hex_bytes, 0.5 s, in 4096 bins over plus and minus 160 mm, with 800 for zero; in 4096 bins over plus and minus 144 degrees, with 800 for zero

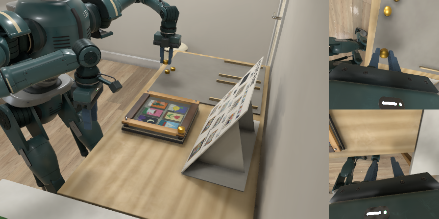R -173 549 847, 1 100 2, -15 2 -99, 37. L 47 592 1437, 0 100 1, 97 0 -26, 24. Base. Camera 1504, 4 51 86, 100 -7 0

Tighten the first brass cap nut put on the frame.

C874BD9048037FD7BDA9E1F88427EE8007FC8AAFEC800800800
